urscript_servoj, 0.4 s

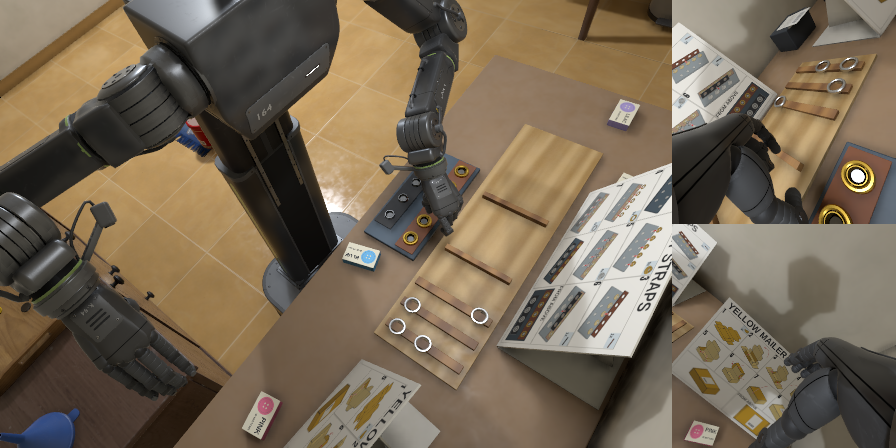R joints -67 67 95 135 88 -80 22, 330 -410 1195, 0 0 -100, 100 0 0, 81, tips 13 -10 103, 18 89 104, 3 90 105, -11 90 102, -24 88 86. L joints 13 42 -58 124 8 -64 49, 367 87 857, -2 -4 -100, -93 37 0, 26, tips 13 -13 91, 13 -67 91, 6 -37 62, -8 -33 56, -18 -33 50. Torso joints 819. Base. Camera 653 -322 1690, -46 28 -84, 72 67 -17
servoj([-1.1742, 1.1612, 1.6623, 2.3576, 1.5433, -1.4044, 0.3842]) # right
rq_move(0) # right
set_thumb([0.013, -0.010, 0.103]) # right
set_index([0.018, 0.089, 0.104]) # right
set_middle([0.003, 0.090, 0.105]) # right
set_ring([-0.011, 0.090, 0.102]) # right
set_little([-0.024, 0.088, 0.086]) # right
servoj([0.2344, 0.7333, -1.0165, 2.1613, 0.1384, -1.1235, 0.8471]) # left
rq_move(172) # left
set_thumb([0.013, -0.013, 0.091]) # left
set_index([0.013, -0.067, 0.091]) # left
set_middle([0.006, -0.037, 0.062]) # left
set_ring([-0.008, -0.033, 0.056]) # left
set_little([-0.018, -0.033, 0.050]) # left
set_torso([0.819])
set_base([0.000, 0.000, 0.0000])

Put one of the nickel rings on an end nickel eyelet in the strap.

servoj([-1.1738, 1.1603, 1.6627, 2.3575, 1.5450, -1.4049, 0.3833]) # right
servoj([0.5251, 0.4105, -1.1828, 1.8072, 0.3839, -1.0258, 0.4552]) # left
rq_move(168) # left
set_thumb([0.013, -0.012, 0.091]) # left
set_index([0.013, -0.066, 0.092]) # left
set_middle([0.006, -0.036, 0.062]) # left
set_ring([-0.008, -0.034, 0.056]) # left
set_base([0.000, 0.000, -0.0001])
